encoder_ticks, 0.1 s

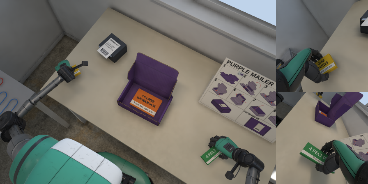R joints 43 86 -44 91 121 -66 -69, 437 -420 67, -4 -1 -100, 45 89 -3, 45, tips 15 18 124, 21 77 125, 4 78 125, -13 78 122, -27 73 109. L joints 19 59 -12 111 23 -95 77, 483 438 51, 2 2 -100, -53 -85 -3, 53, tips 16 -12 124, 21 -80 125, 4 -80 125, -13 -80 122, -27 -77 109. Torso joints 240. Base. Camera 161 -154 1197, 31 17 -93, 45 -89 -1
2532,3031,1542,3088,3423,1293,1263,45,15,18,124,21,77,125,4,78,125,-13,78,122,-27,73,109,2265,2715,1908,3317,2312,969,2929,53,16,-12,124,21,-80,125,4,-80,125,-13,-80,122,-27,-77,109,240,0,0,2048

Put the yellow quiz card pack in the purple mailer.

2541,3036,1552,3203,3353,1373,1466,30,16,34,121,20,66,124,4,73,124,-12,76,121,-27,73,109,2233,2741,1924,3358,2349,1030,2863,38,16,-33,121,21,-69,124,4,-75,124,-13,-77,122,-27,-77,109,240,0,0,2048
